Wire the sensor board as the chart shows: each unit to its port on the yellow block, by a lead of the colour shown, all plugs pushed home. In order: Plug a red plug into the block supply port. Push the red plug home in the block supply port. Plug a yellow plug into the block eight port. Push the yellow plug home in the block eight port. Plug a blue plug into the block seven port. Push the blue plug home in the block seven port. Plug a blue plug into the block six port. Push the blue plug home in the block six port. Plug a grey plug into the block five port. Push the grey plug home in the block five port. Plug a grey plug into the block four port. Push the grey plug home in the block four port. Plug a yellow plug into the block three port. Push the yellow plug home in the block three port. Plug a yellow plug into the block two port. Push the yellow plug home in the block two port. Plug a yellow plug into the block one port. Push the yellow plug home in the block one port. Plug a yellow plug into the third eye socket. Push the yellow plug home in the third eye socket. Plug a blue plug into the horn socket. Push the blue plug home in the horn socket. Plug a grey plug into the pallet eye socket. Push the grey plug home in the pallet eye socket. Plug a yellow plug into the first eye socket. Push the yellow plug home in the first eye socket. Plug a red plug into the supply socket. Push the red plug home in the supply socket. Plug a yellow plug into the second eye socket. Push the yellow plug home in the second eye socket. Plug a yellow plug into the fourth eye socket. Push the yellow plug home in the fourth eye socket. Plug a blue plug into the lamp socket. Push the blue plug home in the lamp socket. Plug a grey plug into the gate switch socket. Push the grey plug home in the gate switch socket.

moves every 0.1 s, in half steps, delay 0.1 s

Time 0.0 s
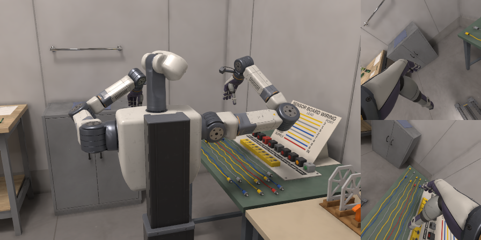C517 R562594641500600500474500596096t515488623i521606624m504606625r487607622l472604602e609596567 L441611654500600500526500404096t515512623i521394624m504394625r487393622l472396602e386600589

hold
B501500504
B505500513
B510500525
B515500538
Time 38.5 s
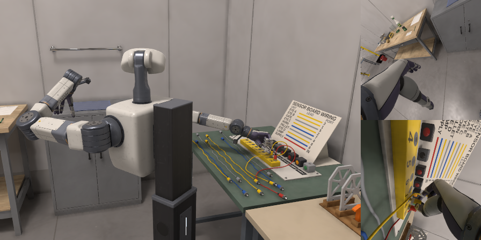C517 R620664637545550426586500552003t516535625i515560626m507545563r490543556l478542551e501624681 L349611637500600500580500440096t515512623i521394624m504394625r487393622l472396602e346600552

Rt502511497i502488496
Rt502513496i502487495
Rt502515495i502485495
Rt502517494i503484494
Ri503483494
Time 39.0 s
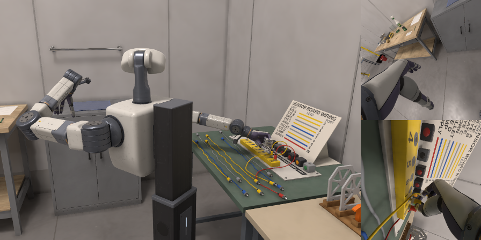C517 R619664637545550426586500552002t517535625i516560625m507545563r490543556l478542551e501624681 L349611637500600500580500440096t515512623i521394624m504394625r487393622l472396602e346600552

Rt502517494
R500506500i503483493
R503508500
R503510500
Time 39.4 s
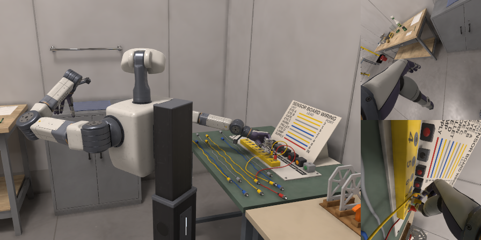C517 R619664637545550426586500552002t517535624i516559625m507545563r490543556l478542551e501625681 L349611637500600500580500440096t515512623i521394624m504394625r487393622l472396602e346600552

hold
R500508500
hold
hold
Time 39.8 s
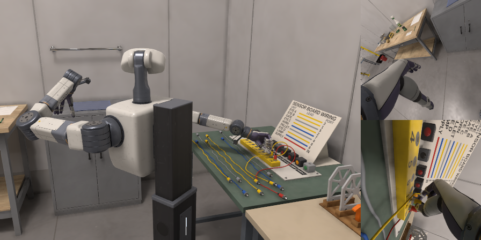C517 R620665637545550426586500552002t516535624i516560625m507545563r490543556l478542551e501625681 L349611637500600500580500440096t515512623i521394624m504394625r487393622l472396602e346600552

Rt503513496i502487496
R500502500t501504499i501496499
R500494500t500499500i500501500
R500486497t500497500i500503500
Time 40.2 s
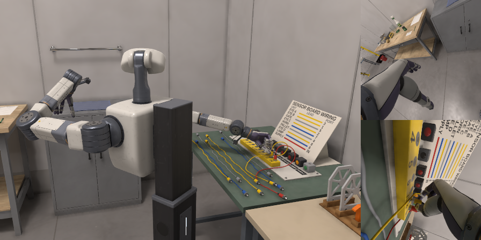C517 R620665637545550426586500552002t516535625i516560625m507545563r490543556l478542551e501625681 L349611637500600500580500440096t515512623i521394624m504394625r487393622l472396602e346600552

R501478496t500496500i500503500
R501478496
R500488497t500496500m500500502r500499502l500499501
Rt499497500i499500500m500498504r500498504l501498503
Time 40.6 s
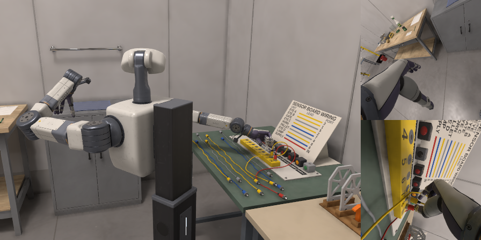C517 R620661636545550426586500552009t516531625i516564625m507545563r490543556l478542551e501624681 L349611637500600500580500440096t515512623i521394624m504394625r487393622l472396602e346600552

Ri499500500m500497505r500496505l501498506
Rm500499506r500498506l500499504
Rr500500504l500500502
Ri500501500r500501503l500500502
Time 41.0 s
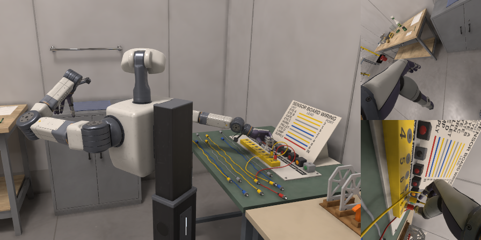C517 R620661636545550426586500552010t515529625i515564625m507542569r490540561l478540556e501624682 L350611638500600500580500440096t515512623i521394624m504394625r487393622l472396602e346600552

Rt499506500i500495500m500501504r500500503l501499503
Rt500506500
R501500499t500506500i500494500
Rt500506500i501494500
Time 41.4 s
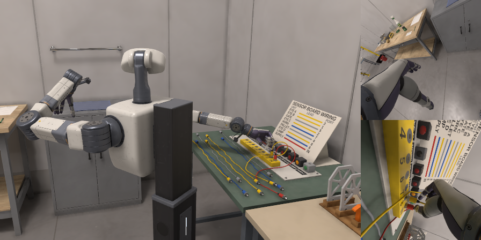C517 R620661636545550426586500552005t515532625i515561626m507544573r490540566l479539559e501624682 L350611637500600500580500440096t515512623i521394624m504394625r487393622l472396602e346600552

Rt500505500i501495500
Rt500505500i501494500
Rt500502499i500497499
Rt501511496i502489496m500500499r500500499l500500499
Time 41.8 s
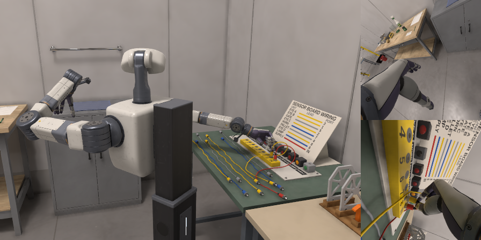C517 R620661636545550426586500552000t515537625i516557626m507544574r490540566l479539559e501624681 L350611637500600500580500440096t515512623i521394624m504394625r487393622l472396602e346600552

Rt502518494i503482493m500500497r500500497l500500497
R499504501t502522492i504478491l501500497
R499508501m500500497r500500497
R499512501m500500497r500500497l501501497
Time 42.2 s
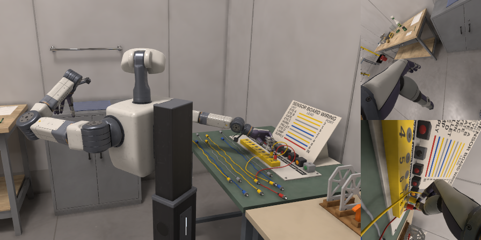C517 R620661636545550426586500552000t515539625i516555626m507544572r490540563l479539557e501624681 L350611637500600500580500440096t515512623i521394624m504394625r487393622l472396602e346600552

R500516503m500500497
R499520504m500500497r500500497l500500498
R497522503m500500497r500500497l500500498
R497524503
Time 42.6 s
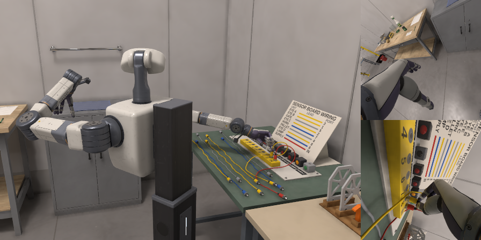C517 R620662636545550426586499551000t513539624i516556626m507544568r491540560l479540554e501624681 L349611637500600500580500440096t515512623i521394624m504394625r487393622l472396602e346600552

R497524503m500500497r499501498l500501498
hold
R499518501
Rm500501498r500501499l500501499
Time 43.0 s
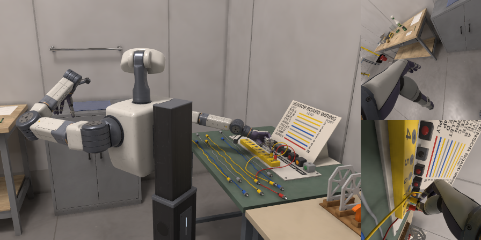C517 R620663636545549426586499552000t513539624i516556626m507544564r490541557l479540552e501625681 L349611637500600500580500440096t515512623i521394624m504394625r487393622l472396602e346600552

hold
Ri504478491
R499514501t504513495i503485494m500500502r500500501l500500501
R499510501t503499499i501499498m500498507r500499504l501498505
R499506504t502490500i499508499m499499509r500499509
R497502506t502488500i499509499m500499505r500499507l500499507
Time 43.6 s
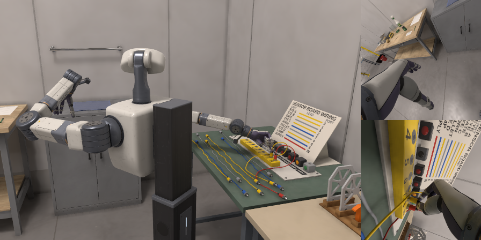C517 R620663636545550426586499552000t513539624i516557626m507544566r490541558l478541553e501625681 L349611637500600500580500440096t515512623i521394624m504394625r487393622l472396602e346600552

R494496511t502489501i499509500m500500502
R489486517t500496500i499505500m500500502r500500502l500500502
R477480528501500501500i500501500l501500501
R467472538506502503500i500499500m500500502
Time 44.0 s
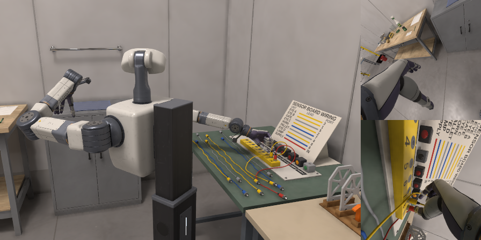C517 R618661639545550426586500552013t515527624i515567625m506544572r490540566l478539559e498620683 L350611637500600500580500440096t515512623i521394624m504394625r487393622l472396602e346600552

R456464546518502507500m500500502
R447460546528504512500e456444512
R443458545534504514500e456444510
R440458542534504514500
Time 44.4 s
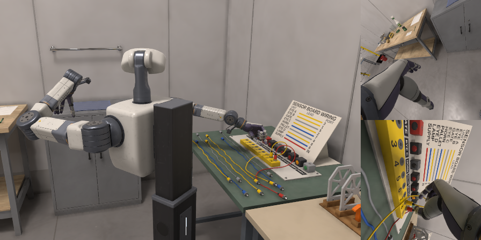C517 R609655648541561432586498550012t515528624i515566625m506543574r490540566l479539560e491611685 L350611638500600500580500440096t515512623i521394624m504394625r487393622l472396602e346600552

R437462542534504514500
R436468540532506516500
R433474540534506517500
R433480540534504514500
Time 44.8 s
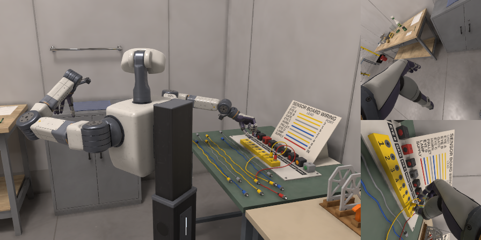C517 R596648658531580449588495547012t515528624i515566625m506544575r490540566l479539560e481601686 L350611637500600500580500440096t515512623i521394624m504394625r487393622l472396602e346600552

R430488540534504514500
R430494540532504516500
R430502543534504517500
R430508543535504516500
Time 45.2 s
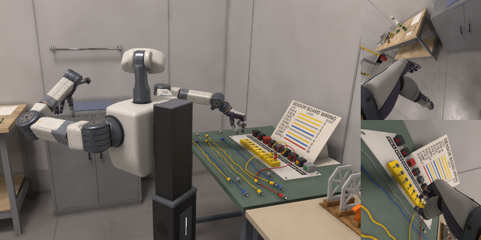C517 R580645667521593470590494543012t515528624i515566625m506544575r490540566l479539560e470592684 L350611637500600500580500440096t515512623i521394624m504394625r487393622l472396602e346600552

R432512542534506514500
R429514542534506514500
R429516542532504516500
R430518540532504516500
